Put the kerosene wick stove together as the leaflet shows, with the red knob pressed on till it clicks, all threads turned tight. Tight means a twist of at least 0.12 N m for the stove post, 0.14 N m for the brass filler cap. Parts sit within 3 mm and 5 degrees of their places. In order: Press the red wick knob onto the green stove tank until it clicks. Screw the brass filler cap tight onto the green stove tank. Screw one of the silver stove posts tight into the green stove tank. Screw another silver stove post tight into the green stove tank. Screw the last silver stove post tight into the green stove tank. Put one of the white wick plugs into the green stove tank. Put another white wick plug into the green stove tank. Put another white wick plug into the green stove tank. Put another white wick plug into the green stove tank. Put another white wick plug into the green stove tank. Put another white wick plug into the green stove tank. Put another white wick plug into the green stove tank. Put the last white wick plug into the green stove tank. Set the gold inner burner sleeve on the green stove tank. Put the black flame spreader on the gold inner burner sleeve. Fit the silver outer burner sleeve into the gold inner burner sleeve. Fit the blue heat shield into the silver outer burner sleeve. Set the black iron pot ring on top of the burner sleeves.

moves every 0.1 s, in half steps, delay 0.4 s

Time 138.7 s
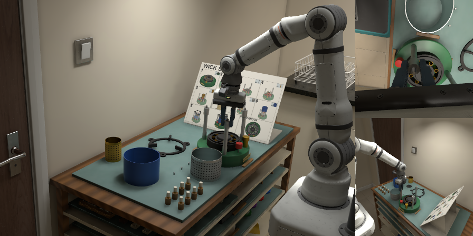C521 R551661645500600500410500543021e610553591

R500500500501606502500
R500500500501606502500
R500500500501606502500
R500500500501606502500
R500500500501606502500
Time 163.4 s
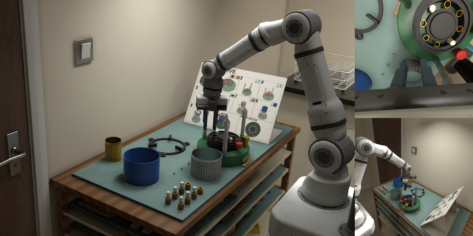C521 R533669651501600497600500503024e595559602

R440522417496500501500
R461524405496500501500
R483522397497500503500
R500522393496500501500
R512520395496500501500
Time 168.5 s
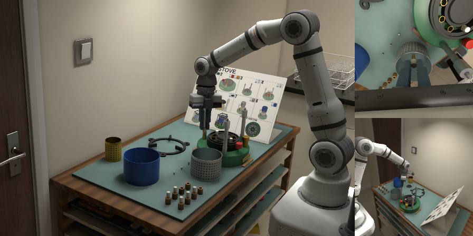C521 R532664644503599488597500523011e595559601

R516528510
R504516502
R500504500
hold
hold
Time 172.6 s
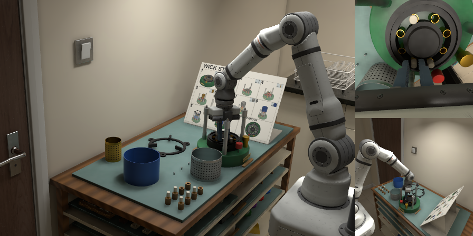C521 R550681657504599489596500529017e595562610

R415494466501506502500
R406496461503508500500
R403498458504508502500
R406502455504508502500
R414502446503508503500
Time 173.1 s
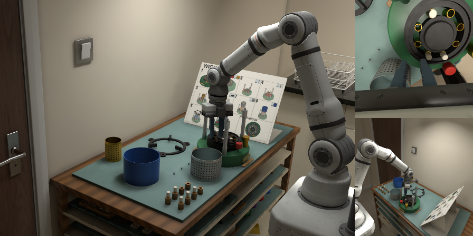C521 R540676653503599490596500527024e594561608

R423504434503508503500
R441502419504508502500
R462502407504510502500
R487502402504510502500
R506504400503508500500
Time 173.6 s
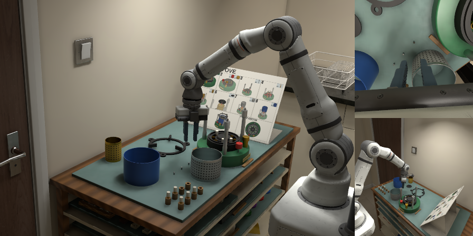C521 R516677639502600493598500520024e582565604

R521504400503508500500
R530504401504508502500
R535506401501508502500
R535514404501508502500
R530526413503506500500
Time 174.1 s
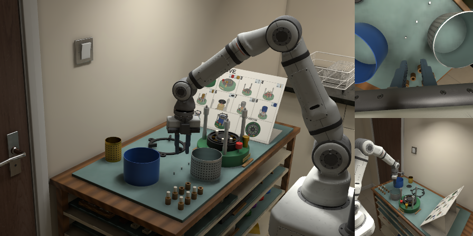C521 R510678613501600497599500512024e580563593

R524534426502504499500
R516534453
R508528481500502500500
R503516495
hold
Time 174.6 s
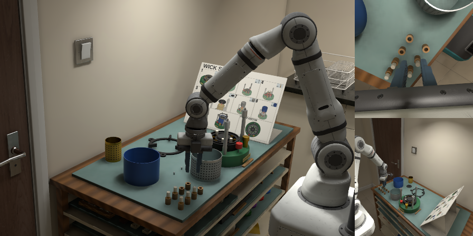C521 R519682588500600500600500505024e587559581

hold
hold
R498506501
R500514500
R500524500500498500500
R500526500
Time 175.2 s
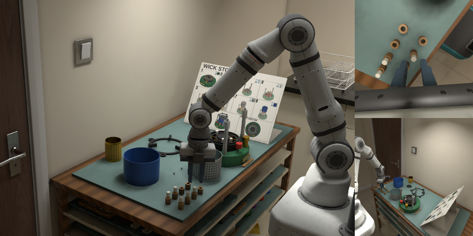C521 R521687583500600500600500503024e584560579

R500522500
R500514500
R500506500
R500502500500500500483
R500500500500502500500
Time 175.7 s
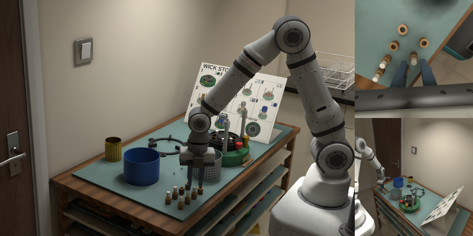C521 R521692583500600500600500504024e581561579

R500500500500504500500
hold
hold
hold
hold
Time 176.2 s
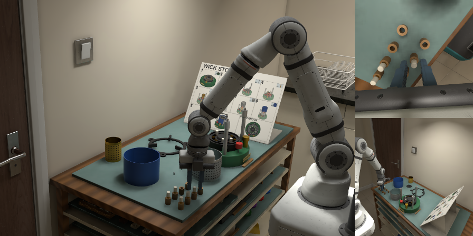C521 R521694583500600500600500504024e579562579

hold
R500480500
R501458502
R504436507
R507422518
R513418541
R521426563
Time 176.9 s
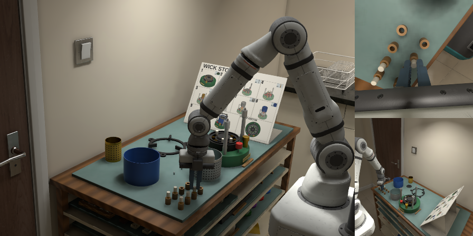C521 R520692583500600500600500503011e581561579

R526444582
R528458594
R529472601
R531482604
R532490605
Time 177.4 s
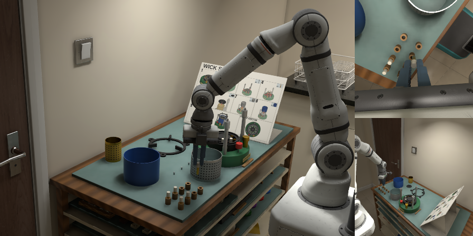C521 R523673592500600500600500503011e596555581

R532494605
R531500607
R531504607
R531506607
R531510604
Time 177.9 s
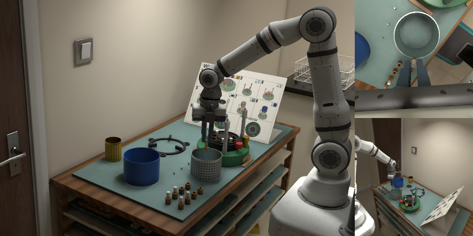C521 R531665619500600500600500503011e602554587

R529520598
R524528586502498499500
R516532557
R507528528
R502516509
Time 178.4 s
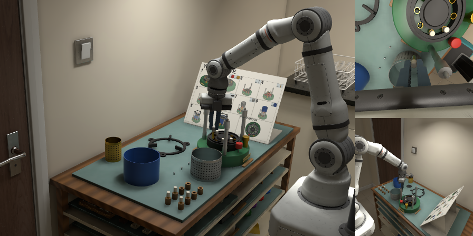C521 R540666648500600500600501503011e600556598

R500506503
hold
R500500500
hold
R500504500
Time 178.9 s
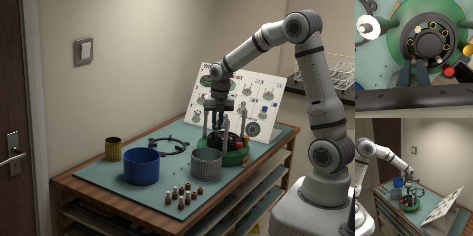C521 R543672662500600500600500504011e597560606

R500508500
R500510500
R500510500
R502510499
R502510499
R500510500
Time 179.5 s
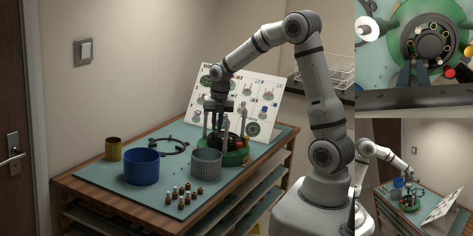C521 R543673662500600500600500504011e596560607

R500512500
R499512498
R499514498
R500514500
R500514500
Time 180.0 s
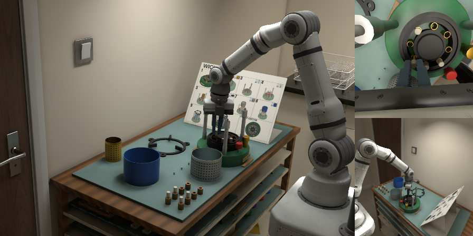C521 R543676662500600500600500504011e596561608

R500514500
R500516500
R500516500
R500514500
R502514499
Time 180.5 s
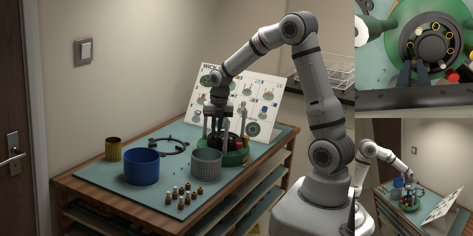C521 R543679662500600500600500504011e594562609

R500514500
R500512500
R500500500
hold
hold
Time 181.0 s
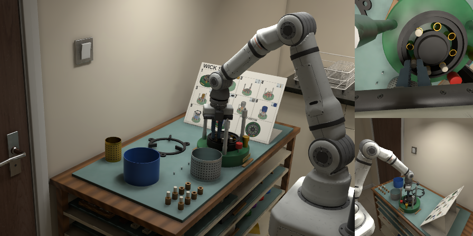C521 R543681662500600501600500504011e593562610

hold
hold
hold
R500500500500500500510
R500500500500500500506
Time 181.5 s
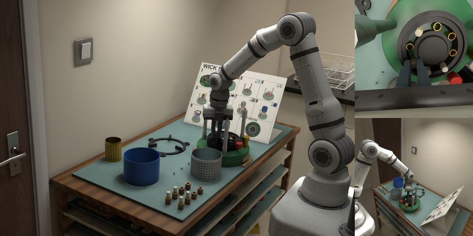C521 R543681662500600500600500504011e593562610

hold
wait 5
R500484497
R497468490500500500507
R482462463
R468464436
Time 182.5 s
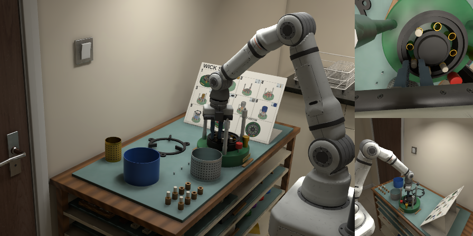C521 R543681662500600500600500504017e593562610

R457474416
R455484408
R453492404
R451496403498500501500
R451498403
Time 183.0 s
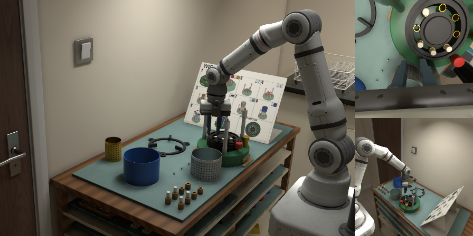C521 R538673652500600501600500504024e596559603

R453500404
R453502404
R450504404
R450508404
R453512404
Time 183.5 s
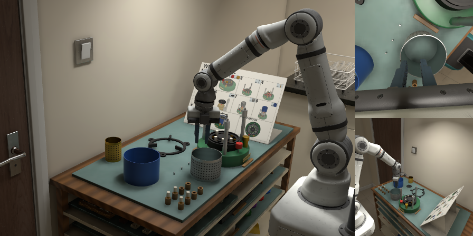C521 R526672625500600501600500504024e594557593

R454520406
R455530410
R459544422
R468552439
R481546464
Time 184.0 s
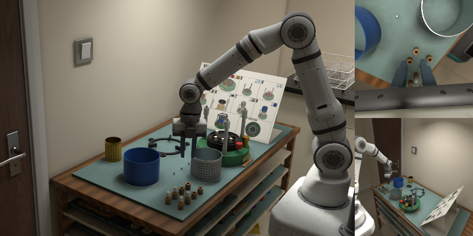C521 R513674598500600501600500504024e588559585

R494534487
R500518497
R500506500
hold
hold
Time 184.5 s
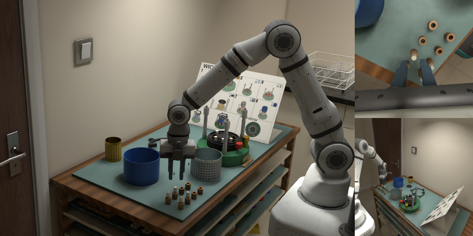C521 R505686582500600501600500504024e575564579

R501506502
R500514500
R500524500500498500500
R500528500
R500522500
R500514500
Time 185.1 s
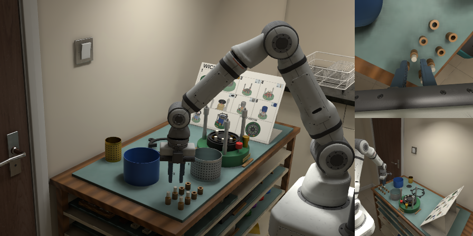C521 R505688582500600500600500504024e574565579

hold
R500502500500500500484
R500500500500502500500
R500498500500504500500
hold
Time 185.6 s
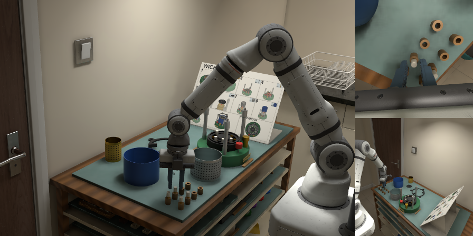C521 R505694582500600500600500504024e570568579

hold
R500500500
R500500500500500500497
R500500500500500500497
R500500500500500500497
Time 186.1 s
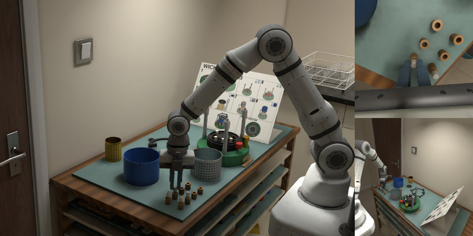C521 R505694582500600500600500503011e570568579

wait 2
R500482500
R501460502
R502436506500496500500
R503420513500494500500
R508416532500490500500
R512422555500486500500
R514440577500484500500
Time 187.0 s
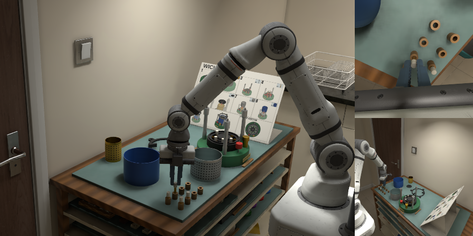C521 R505688582500600500600500503011e572566579

R515458591502482499500
R517476600502480499500
R520488603500480500500
R524494605500478500500
R527496602502476499500
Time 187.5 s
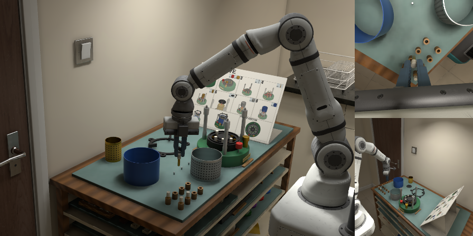C521 R507668596499600500599501515011e585560582

R533498600502476499500
R539498598502478499500
R547498596502478499500
R552498592502476499500
R560498588500476500500
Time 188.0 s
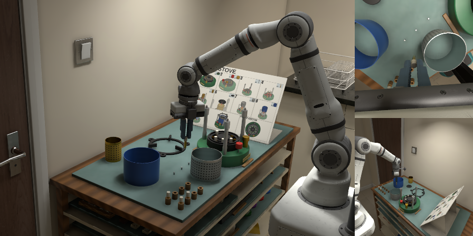C521 R513665625500600499593501536011e588559592

R564498584500478500500
R570498579502478499500
R574498574502480499500
R575502573502482499500
R575510573502482499500
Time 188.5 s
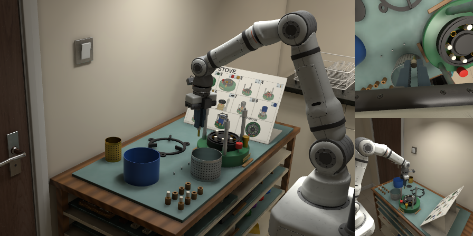C521 R527665650500600499583501555011e592560601

R569522568500484500500
R560530557500488500500
R538532536502494499500
R516528516502496499500
R503516503
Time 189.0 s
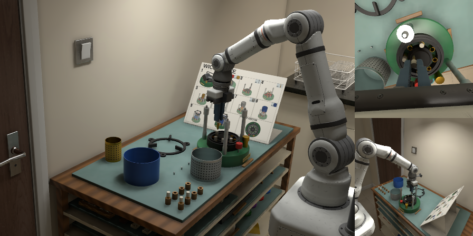C521 R547666671500600499572501569011e598560608

hold
R502500499
hold
R500500500
R500502500
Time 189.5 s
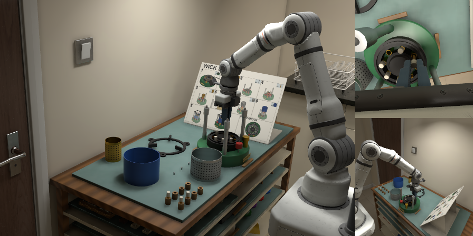C521 R554673678500600500568500573011e599562614

R500504500
R500508500
R500510500
R500510500
R502508499
R502510499
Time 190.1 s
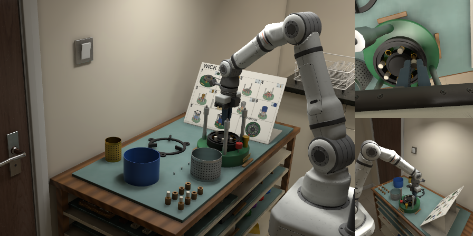C521 R554674678500600500568500573011e599562614

R500512500
R500512500
R500512500
R502514499
R502514499
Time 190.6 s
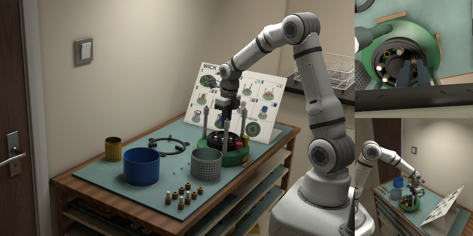C521 R554676678500600500568500573011e598563615

R500514500
R500514500500500500497
R500514500500500500497
R502514499
R502516499
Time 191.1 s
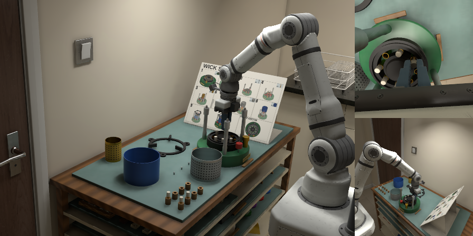C521 R554679678500600500568500573011e598564616

R500514500
R500510500
R500500500
hold
hold
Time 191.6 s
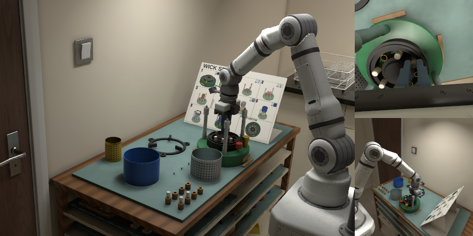C521 R554681678500600500568500573011e597564618

hold
hold
hold
R500500500500500500507
hold
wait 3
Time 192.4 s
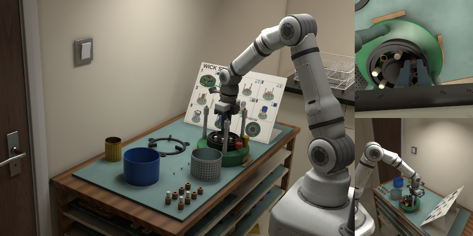C521 R554681678500600500568500573010e597564618

hold
R497486497
R492472491500498500507
R475472466500492500500
R453480443499486498500
R438486424499480498500
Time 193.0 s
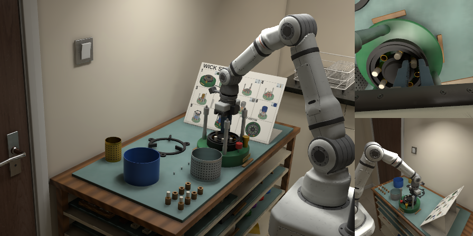C521 R554681678500600500568500573017e597564618

R433492418499474498500
R432494414497470497500
R433496412497468497500
R436496410497466497500
R442496408497466497500
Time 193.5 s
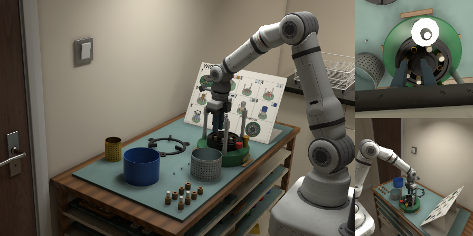C521 R543675664501600500559500581024e595562610

R450496404497464497500
R456496402497462497500
R464496400497462497500
R470496398497464497500
R478496394499464498500
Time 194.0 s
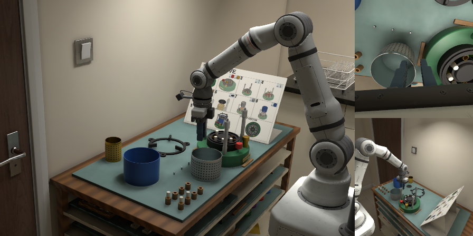C521 R526674639505600499531499595024e589561601

R482496393499464498500
R486498392499464496500
R489504392499466496500
R490514394500470497500
R493524397499472498500
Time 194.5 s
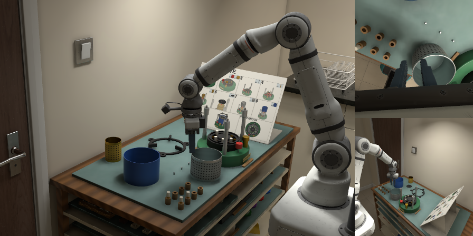C521 R518673611508600501496500600024e586560589

R494542414499476498500
R494556435499482498500
R496552464499488498500
R499536486500494500500
R500518497
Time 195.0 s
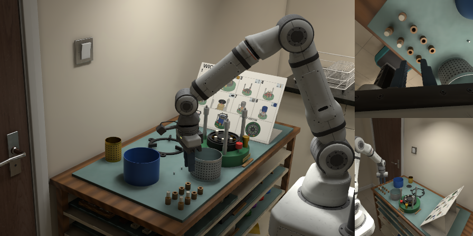C521 R515677582510599504466500594024e584560578

hold
hold
hold
R501508502500498500500
R500516500
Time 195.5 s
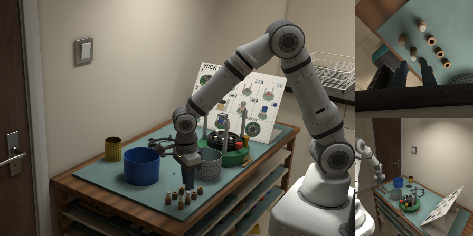C521 R515687575511599505459500591024e576564574

R500524500500498500500
R500528500
R502524499
R500516500
hold
R500500500500500500483
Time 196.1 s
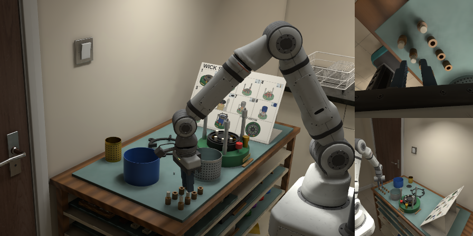C521 R515690575511599505458500591024e574565574

R500498500500502500500
R500500500500504500500
R500500500
hold
hold
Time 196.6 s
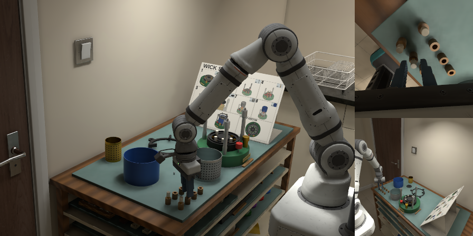C521 R515694575511599505458500591024e572566574

hold
hold
R500482500
R501460502
R502436506
R503420513
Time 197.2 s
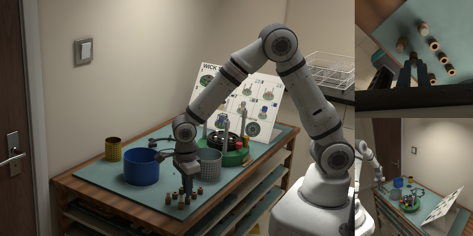C521 R515694575511599505459500591011e572566574

R505412532499502498500
R509416555
R513432575500504500500
R513448588
R512462596502502499500
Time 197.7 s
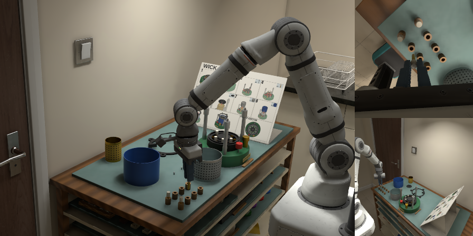C521 R515679577511599505459500591011e580562575

R514474602502502499500
R518482604502504499500
R523484603
R527484599503502500500
R533484600503504500500
